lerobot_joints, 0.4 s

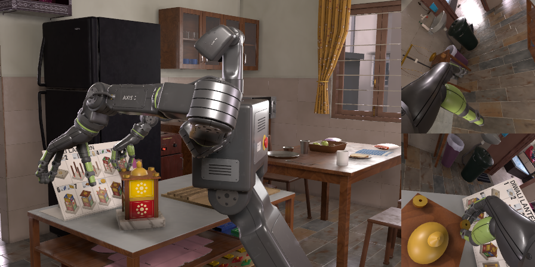R joints 113 61 -124 99 96 -38 5, 530 -284 209, 0 0 -100, 87 50 0, 16, tips 15 31 124, 24 63 125, 6 61 125, -9 40 58, -21 40 53. L joints 56 120 -45 134 96 -55 26, 314 398 326, 0 0 -100, -100 0 0, 96, tips 15 12 123, 21 -106 124, 4 -106 125, -13 -107 122, -28 -104 102. Torso joints 447. Base. Camera -313 1326 574, 31 -94 -12, -95 -31 1
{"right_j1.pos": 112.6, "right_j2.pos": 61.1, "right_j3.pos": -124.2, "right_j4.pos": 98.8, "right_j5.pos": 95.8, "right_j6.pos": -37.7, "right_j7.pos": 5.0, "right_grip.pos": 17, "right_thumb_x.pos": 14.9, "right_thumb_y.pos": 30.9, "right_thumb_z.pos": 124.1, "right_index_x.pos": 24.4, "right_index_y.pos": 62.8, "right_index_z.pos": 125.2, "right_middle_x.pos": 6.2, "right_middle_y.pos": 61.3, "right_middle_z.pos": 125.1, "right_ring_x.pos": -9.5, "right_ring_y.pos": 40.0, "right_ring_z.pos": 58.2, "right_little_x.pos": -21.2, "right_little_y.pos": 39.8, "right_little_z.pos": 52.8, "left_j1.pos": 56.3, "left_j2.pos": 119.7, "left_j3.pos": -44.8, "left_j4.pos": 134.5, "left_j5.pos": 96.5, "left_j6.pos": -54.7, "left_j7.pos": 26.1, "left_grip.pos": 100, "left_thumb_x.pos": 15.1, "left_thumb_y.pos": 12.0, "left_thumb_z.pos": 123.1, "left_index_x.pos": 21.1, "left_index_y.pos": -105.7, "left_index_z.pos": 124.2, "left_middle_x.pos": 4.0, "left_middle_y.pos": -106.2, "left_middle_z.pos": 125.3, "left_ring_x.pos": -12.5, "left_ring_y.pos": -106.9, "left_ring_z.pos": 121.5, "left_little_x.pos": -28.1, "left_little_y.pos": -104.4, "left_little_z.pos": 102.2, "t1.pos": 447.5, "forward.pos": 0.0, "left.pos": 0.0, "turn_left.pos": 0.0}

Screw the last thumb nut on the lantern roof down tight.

{"right_j1.pos": 105.9, "right_j2.pos": 60.4, "right_j3.pos": -114.1, "right_j4.pos": 107.6, "right_j5.pos": 62.7, "right_j6.pos": -55.2, "right_j7.pos": 59.7, "right_grip.pos": 1, "right_thumb_x.pos": 17.7, "right_thumb_y.pos": 44.6, "right_thumb_z.pos": 120.0, "right_index_x.pos": 23.0, "right_index_y.pos": 55.8, "right_index_z.pos": 123.2, "right_middle_x.pos": 6.3, "right_middle_y.pos": 55.3, "right_middle_z.pos": 122.1, "right_ring_x.pos": -10.5, "right_ring_y.pos": 41.5, "right_ring_z.pos": 56.3, "right_little_x.pos": -21.1, "right_little_y.pos": 40.5, "right_little_z.pos": 51.4, "left_j1.pos": 56.3, "left_j2.pos": 119.7, "left_j3.pos": -44.7, "left_j4.pos": 134.4, "left_j5.pos": 96.6, "left_j6.pos": -54.8, "left_j7.pos": 26.0, "left_grip.pos": 100, "left_thumb_x.pos": 15.0, "left_thumb_y.pos": 12.0, "left_thumb_z.pos": 123.1, "left_index_x.pos": 21.1, "left_index_y.pos": -105.6, "left_index_z.pos": 124.2, "left_middle_x.pos": 4.0, "left_middle_y.pos": -106.2, "left_middle_z.pos": 125.3, "left_ring_x.pos": -12.6, "left_ring_y.pos": -106.9, "left_ring_z.pos": 121.5, "left_little_x.pos": -28.2, "left_little_y.pos": -104.4, "left_little_z.pos": 102.2, "t1.pos": 447.0, "forward.pos": 0.1, "left.pos": 0.2, "turn_left.pos": 0.0}
